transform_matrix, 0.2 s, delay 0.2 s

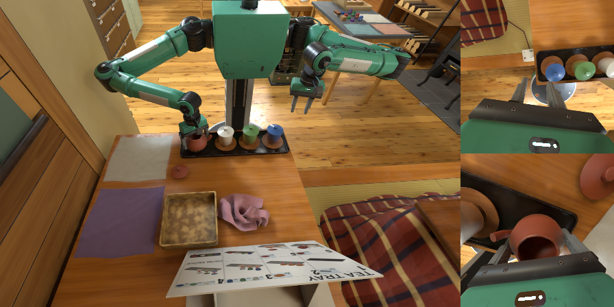R 440 -264 36, 0 0 -100, 50 -87 -1, 100. L 468 160 219, -1 0 -100, -26 -97 0, 40. Base. Camera 1104 -180 725, -64 7 -76, 8 100 2
right matrix: 0.867 0.499 -0.002 0.440 0.499 -0.867 0.005 -0.264 0.000 -0.005 -1.000 0.036; gripper: 0.100
left matrix: 0.966 -0.259 -0.006 0.468 -0.259 -0.966 0.002 0.160 -0.006 0.000 -1.000 0.219; gripper: 0.040
base: 0.000 0.000 0.000

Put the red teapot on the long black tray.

right matrix: 0.866 0.499 -0.003 0.440 0.499 -0.866 0.005 -0.264 0.000 -0.005 -1.000 0.032; gripper: 0.092
